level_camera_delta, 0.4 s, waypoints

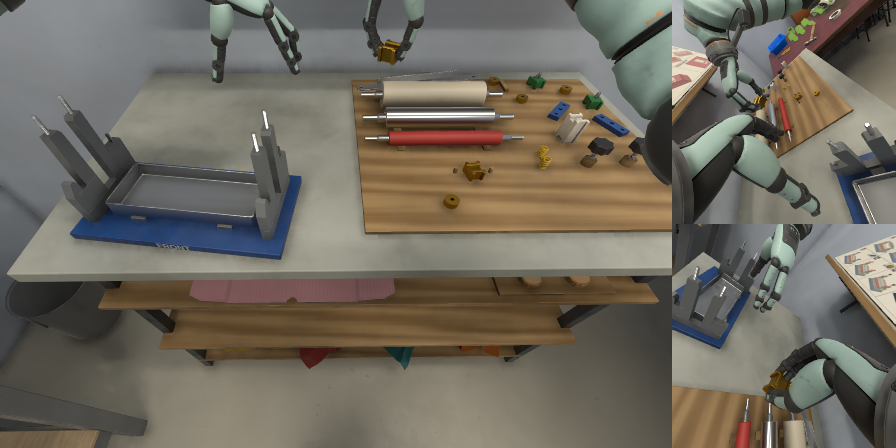R 75 187 456, 0 100 -1, -86 0 50, 20, tips 12 23 104, 17 55 105, 3 56 105. L -102 191 404, 1 100 0, -96 1 -27, 81, tips 13 10 103, 18 -89 104, 3 -89 105. Base. Head 0 34. Camera 396, 0 79 62, 100 0 0

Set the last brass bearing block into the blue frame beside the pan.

R501500500500500500485t502521492i500486495m500492497 L502500500500500500500 B503395478
